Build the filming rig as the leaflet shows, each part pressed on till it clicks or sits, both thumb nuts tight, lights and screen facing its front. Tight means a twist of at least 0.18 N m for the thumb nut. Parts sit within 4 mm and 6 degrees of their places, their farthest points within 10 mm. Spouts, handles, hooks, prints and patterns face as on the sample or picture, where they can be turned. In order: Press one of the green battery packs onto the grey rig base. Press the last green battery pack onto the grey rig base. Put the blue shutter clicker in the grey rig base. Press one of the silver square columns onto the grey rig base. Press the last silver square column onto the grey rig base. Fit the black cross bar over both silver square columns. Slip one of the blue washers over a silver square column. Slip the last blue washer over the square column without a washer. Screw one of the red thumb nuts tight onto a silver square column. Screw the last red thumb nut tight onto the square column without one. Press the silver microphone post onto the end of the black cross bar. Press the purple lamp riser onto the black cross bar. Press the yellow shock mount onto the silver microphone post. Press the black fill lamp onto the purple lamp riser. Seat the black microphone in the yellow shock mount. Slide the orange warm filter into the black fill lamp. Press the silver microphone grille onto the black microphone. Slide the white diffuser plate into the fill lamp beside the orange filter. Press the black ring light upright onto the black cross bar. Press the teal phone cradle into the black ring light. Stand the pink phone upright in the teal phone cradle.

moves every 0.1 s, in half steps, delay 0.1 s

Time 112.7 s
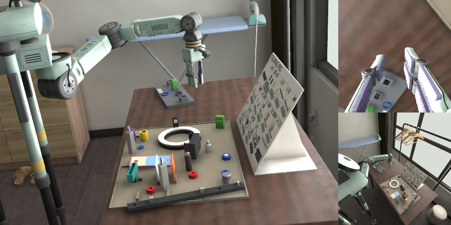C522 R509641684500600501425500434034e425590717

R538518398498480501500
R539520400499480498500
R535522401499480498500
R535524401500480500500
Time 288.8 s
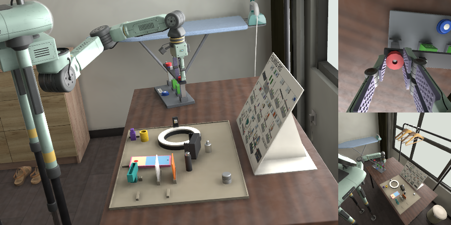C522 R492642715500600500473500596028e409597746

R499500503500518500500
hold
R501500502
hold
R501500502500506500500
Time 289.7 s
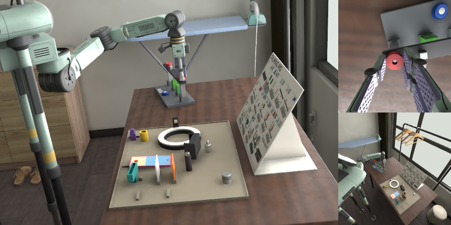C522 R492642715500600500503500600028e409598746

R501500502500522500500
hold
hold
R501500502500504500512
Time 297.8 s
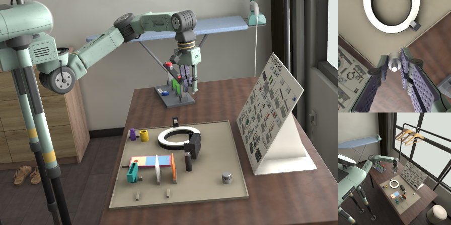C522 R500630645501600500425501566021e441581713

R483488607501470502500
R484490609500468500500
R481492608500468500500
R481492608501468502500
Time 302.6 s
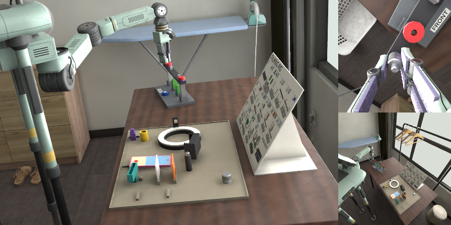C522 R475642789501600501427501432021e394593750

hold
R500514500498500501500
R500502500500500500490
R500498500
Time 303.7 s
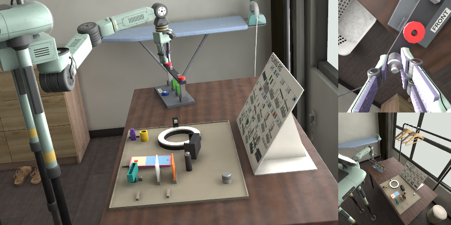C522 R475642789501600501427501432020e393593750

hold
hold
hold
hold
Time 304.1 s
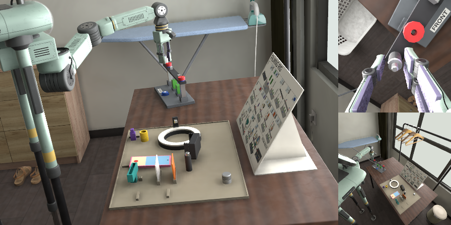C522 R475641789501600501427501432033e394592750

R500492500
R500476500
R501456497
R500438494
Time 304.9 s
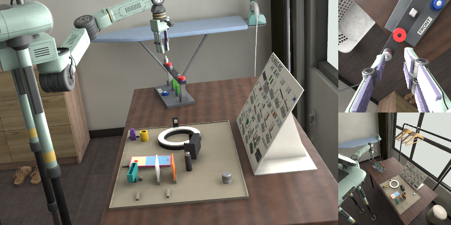C522 R473624781501600502430502429033e392584748

R476490398498484501500
R477498395498484501500
R475502396498484501500
R476508393498484501500e470506505
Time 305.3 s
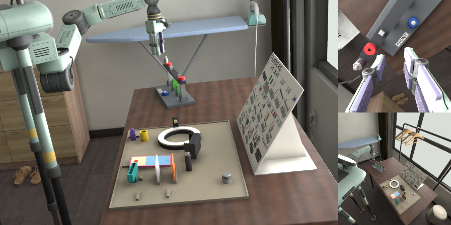C522 R469622759501600502439502421033e381578747

R477510395498482501500e477514507
R479514399496482501500
R478516397496484500500
R476518393497484499500e496512506
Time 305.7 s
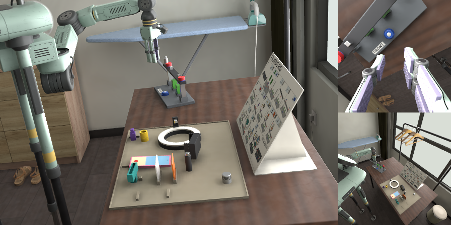C522 R463625736500600502450502414033e375577747

R478518397498484501500e505518509
R478520397496484501500e511506502
R478522397498484501500e522518507
R478522397498484501500e527514505
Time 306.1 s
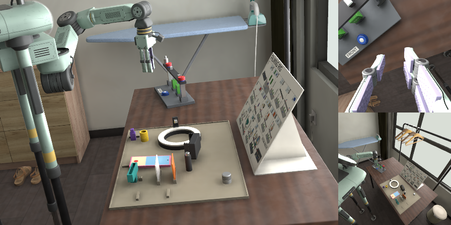C522 R458629714500600501461501408033e375578748

R478524397498484501500e532502499
R479524399498484501500e543512501
R479524399498484501500e552510497
R479526399498484501500e560510494
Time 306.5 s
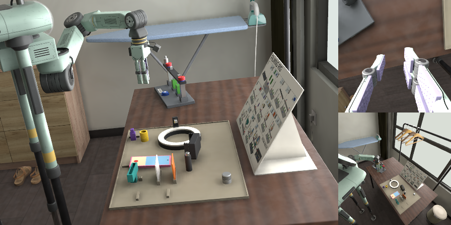C522 R453634691500600501472501404033e383581748

R479526399497484499500e567514491
R479528401497484499500e571506484
R477530400498484501500e583512477
R479530399498484501500e592512467
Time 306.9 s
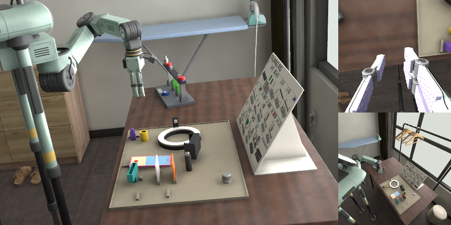C522 R449640669501600501484501401033e397582745

R479530401498484501500e600520460
R477532402498484501500e597510450
R478536403498486501500e589498440
R480536409497486499500e589514436
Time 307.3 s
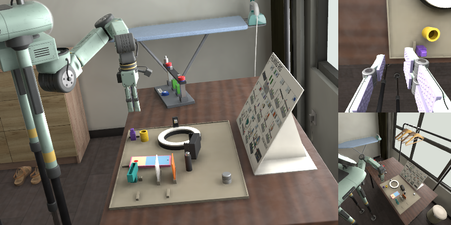C522 R444647647500600501496501400033e418584736

R485532427497488499500e572520447
R490528452498492501500e545512461
R494518474
R499506492497498499500
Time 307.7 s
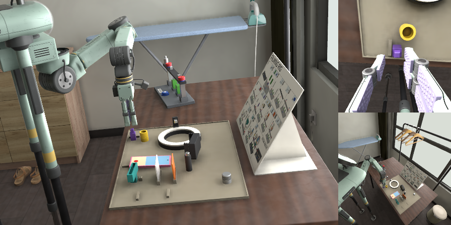C522 R441654634500600501503501400033e434586724

hold
hold
R500500500
R500508500
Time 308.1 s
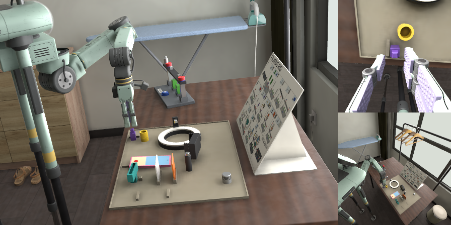C522 R441654633501600500504500400033e435586723

R500520500
R499534498501500502500
R499552498
R500554500
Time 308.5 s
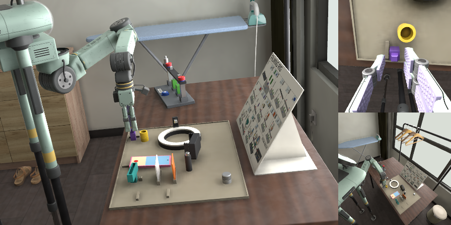C522 R441660633500600500504500400033e436588723

R500540500
R500524500
hold
hold
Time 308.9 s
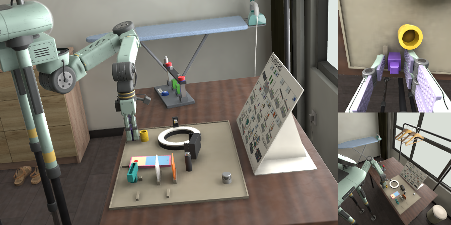C522 R441668633500600500504500400033e438591722

R500500500500502500477
hold
hold
hold
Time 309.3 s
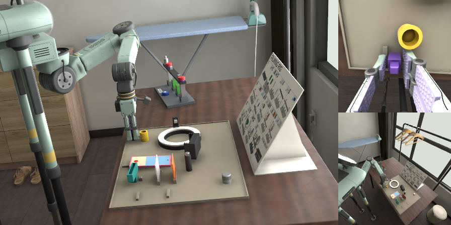C522 R441668633500600500503500400023e438592722

hold
hold
hold
hold
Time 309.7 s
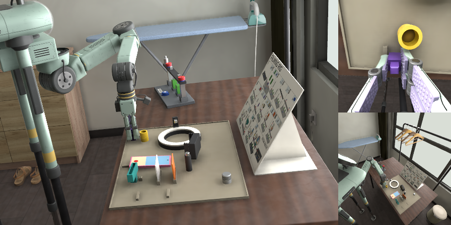C522 R441668633500600500503500400019e438592722

hold
hold
R500484500
R501464502
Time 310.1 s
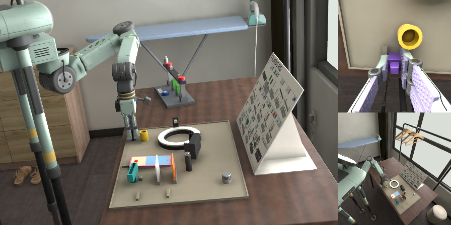C522 R441667633500600500503500400019e438592722

R503442507500498500500
R505428518e472478521
R512424543500498500500e454486541
R521432567
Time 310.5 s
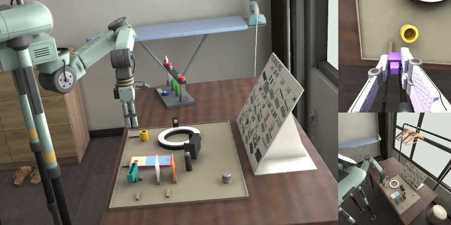C522 R441654636500600500504500400019e434587725

R527444582501496502500
R529456592
R531462597502496499500
R531470597502496499500
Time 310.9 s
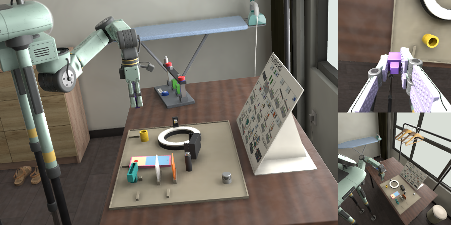C522 R447642654500600499506499400019e418587738

R532472599502494499500
R532476599e440526534
R533480603502496499500e435504525
R532484601501496502500e435482516
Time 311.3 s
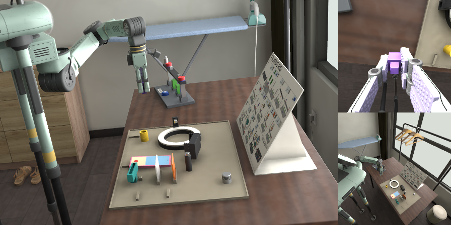C522 R454636676500600499510499400019e403592747

R532484601503494501500e444490515
R532486601502496499500e457498510
R533488603502496499500e456480504
R533488603502496499500e464478501
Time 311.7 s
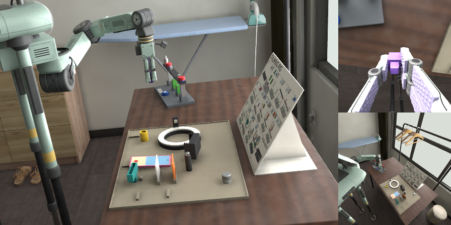C522 R461633698499600499513500401019e391590750

R532490601501496497500
R533494603502494499500
R532496601
R533496603502496499500
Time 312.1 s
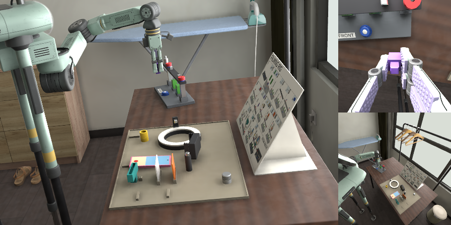C522 R468630721499600500517500401019e385589751

R535496602501496497500
R535500602502496499500
R534504600502496499500
R533506597502494499500
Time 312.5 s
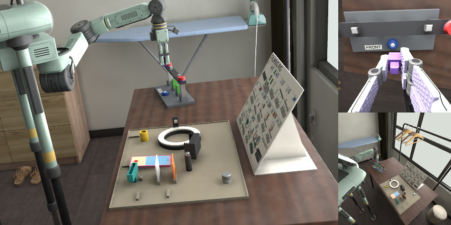C522 R475630744500600499520499402019e387590751

R528510585
R526514574502498499500
R517520545502498499500
R509522518
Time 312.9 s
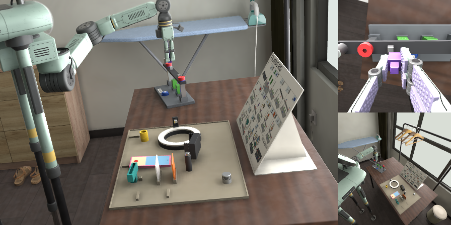C522 R480632762499600499522499403019e393592750

R506514504
hold
hold
hold
R499508498
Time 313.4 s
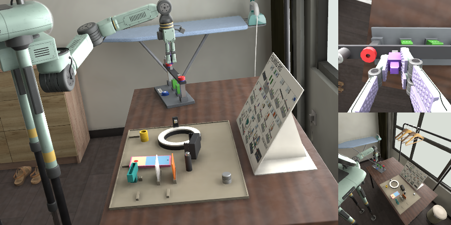C522 R481634763500600500523500403019e394593750

R499516498
R499518498
R500516500499500498500
R500518500
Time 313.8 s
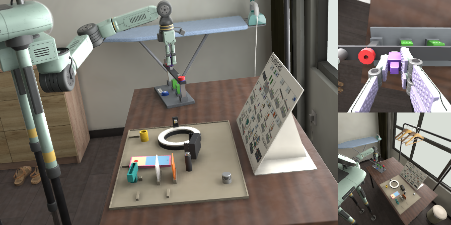C522 R481637763500600500523500403019e394594750

R500522500
R500530500
R500526500500500500500
R502526499
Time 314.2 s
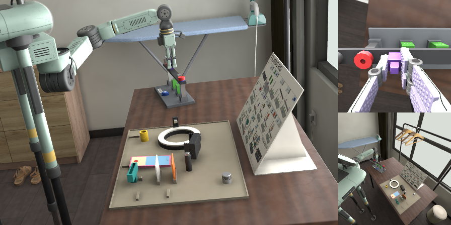C522 R481641763500600500523500403019e393596751

R502534499
R502536499
hold
hold
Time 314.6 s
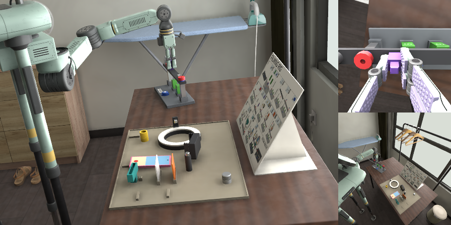C522 R481641763501600501523500403019e393597751

R502518499
R502504499500500500500
R502498499
R502494499
hold
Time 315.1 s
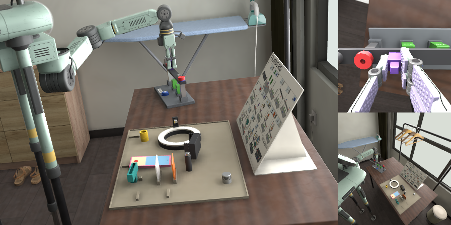C522 R481641763500600501523500403019e392596751

hold
R502494499499500498511
hold
hold
hold
